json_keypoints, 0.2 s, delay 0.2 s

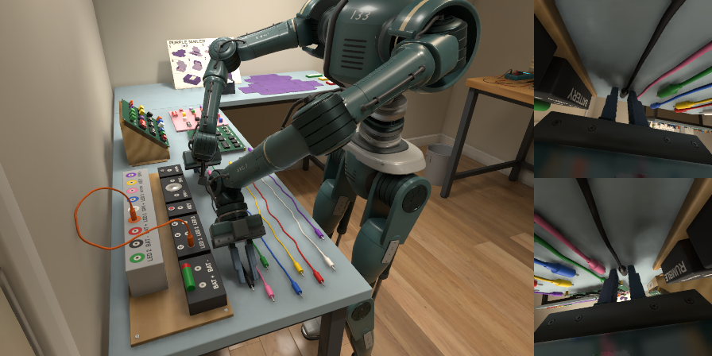R 456 -272 836, 0 -71 -71, 100 1 0, 18. L 457 256 836, 0 71 -70, -100 0 1, 18. Base. Camera 609 776 1365, -31 -82 -48, -94 35 0
{"right": {"points": [455.9, -187.6, 920.4, 437.4, -272.6, 835.6, 475.4, -272.4, 835.6]}, "left": {"points": [457.9, 170.4, 919.8, 438.5, 255.9, 835.7, 476.3, 255.9, 835.5]}, "base": [0.0, 0.0, 0.000]}

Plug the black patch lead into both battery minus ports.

{"right": {"points": [455.9, -187.6, 918.4, 446.4, -272.5, 833.6, 466.4, -272.4, 833.6]}, "left": {"points": [457.8, 170.2, 918.3, 446.4, 255.3, 833.9, 466.4, 255.2, 833.5]}, "base": [0.1, 0.0, 0.000]}
